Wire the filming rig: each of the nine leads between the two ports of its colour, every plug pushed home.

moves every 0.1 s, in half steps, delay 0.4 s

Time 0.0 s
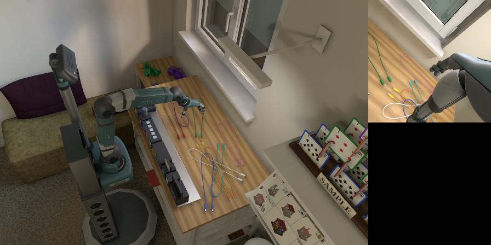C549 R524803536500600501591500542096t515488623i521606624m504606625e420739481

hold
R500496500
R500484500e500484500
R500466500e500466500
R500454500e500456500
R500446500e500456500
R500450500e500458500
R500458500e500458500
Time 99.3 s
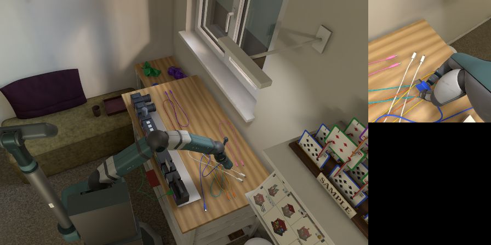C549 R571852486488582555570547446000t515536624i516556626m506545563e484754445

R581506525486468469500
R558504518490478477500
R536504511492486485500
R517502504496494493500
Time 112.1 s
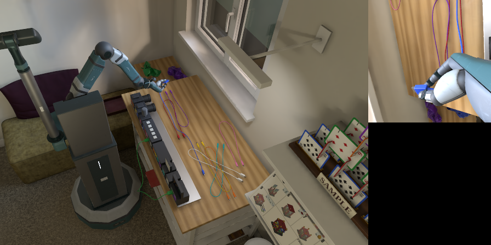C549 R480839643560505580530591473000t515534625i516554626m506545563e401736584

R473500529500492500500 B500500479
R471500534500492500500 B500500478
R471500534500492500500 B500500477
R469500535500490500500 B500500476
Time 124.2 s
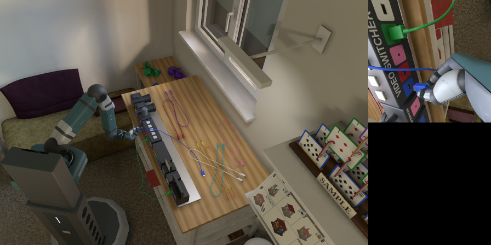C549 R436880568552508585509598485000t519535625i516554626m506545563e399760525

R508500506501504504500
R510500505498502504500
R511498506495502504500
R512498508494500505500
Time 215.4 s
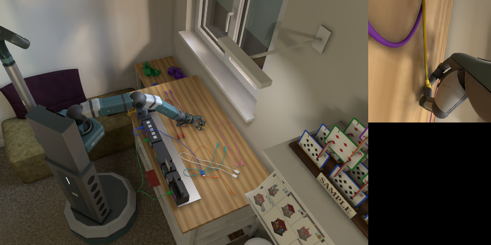C549 R551893586564570468545500589001t518534606i519556608m507545564e445796553

Rt503514492
hold
hold
hold
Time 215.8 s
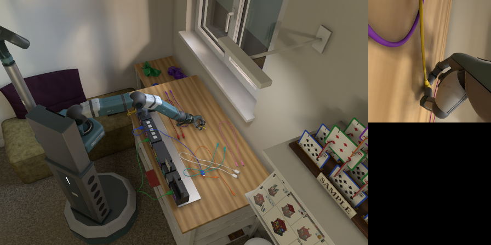C549 R551893586564570468545499589000t517535606i520556608m507545564e445796553

hold
R502498499
R500488500
R497472500
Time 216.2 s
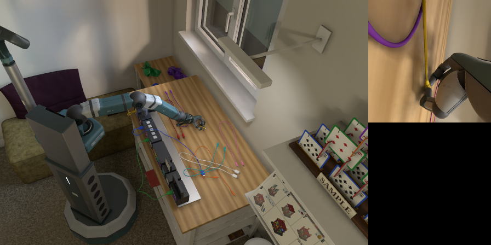C549 R551893586564570468545500589001t517535607i519556608m507545563e445796553

R491454502498500501500
R481434509497496503500
R466416516497494503500
R453402523495492504500
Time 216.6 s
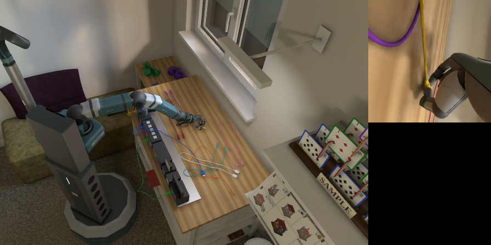C549 R551891586564570468545500589001t517535607i519556608m507545563e445795553

R445392525493490504500
R442388527493488504500
R440388529493488504500
R439388527492488507500
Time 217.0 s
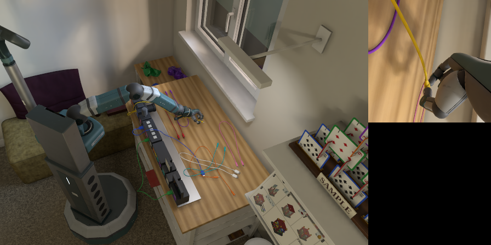C549 R545876589564571469542502591001t517535607i519556608m507545563e442780553

R439386527492488507500
R442386527493488504500
R440386529493488504500
R440386529491488505500
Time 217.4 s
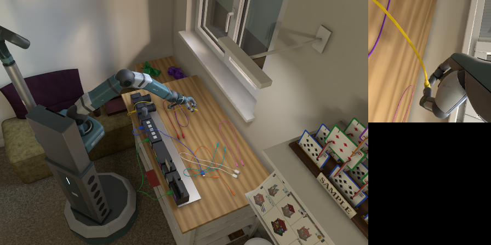C549 R533852594565570471534508594001t517535607i519556608m507545563e431757553

R440388529493486504500
R440388529493486504500
R440388529493486504500
R442390527493488504500
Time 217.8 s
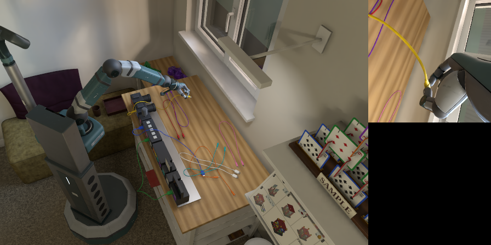C549 R519828600566571473524514596001t517535607i519556608m507545563e417739551

R446400526493488504500
R460424522495490504500
R475450514497494503500
R488474508
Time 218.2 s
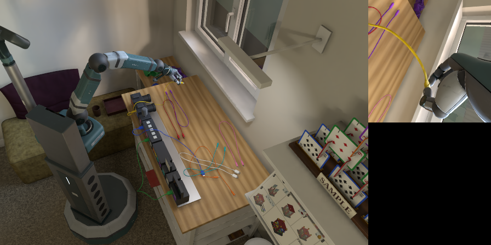C549 R508807606567570476515519597001t517535607i519556608m507545563e403728547

hold
hold
hold
hold
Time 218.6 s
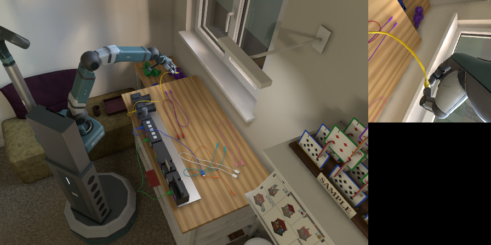C549 R499790610567571478507523597001t517535607i519556608m507545563e394723544

hold
R500502500
hold
hold
